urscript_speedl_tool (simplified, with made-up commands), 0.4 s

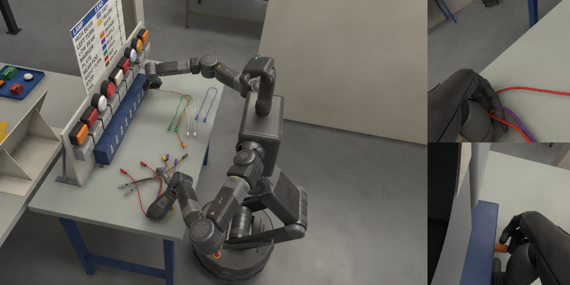R -286 1253 1565, -39 92 -2, 43 20 88, 13, tips 17 27 108, 17 67 108, 6 43 74, -10 41 64, -22 40 57. L -165 1305 776, -26 95 18, 58 0 82, 0, tips 19 -38 104, 20 -50 105, 6 -45 62, -10 -43 56, -22 -42 51. Base. Camera 1299, 6 73 68, 100 -8 0

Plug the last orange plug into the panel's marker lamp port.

right: speedl(in_tool([-0.101, 0.003, -0.131, 0.16, -0.07, -0.38]), a=5)
right: rq_move(223)
right: set_thumb([-0.003, 0.008, -0.002])
right: set_index([0.002, -0.003, 0.000])
right: set_middle([0.000, 0.000, 0.000])
right: set_ring([0.000, -0.003, 0.003])
right: set_little([0.000, 0.000, 0.000])
left: speedl(in_tool([0.000, -0.001, 0.001, 0.00, 0.00, 0.00]), a=5)
left: rq_move(255)
left: set_thumb([0.000, 0.000, 0.000])
left: set_index([0.000, 0.000, 0.000])
left: set_middle([0.000, 0.000, 0.000])
left: set_ring([0.000, 0.000, 0.000])
left: set_little([0.000, 0.000, 0.000])
set_base([0.000, 0.000, 0.000])
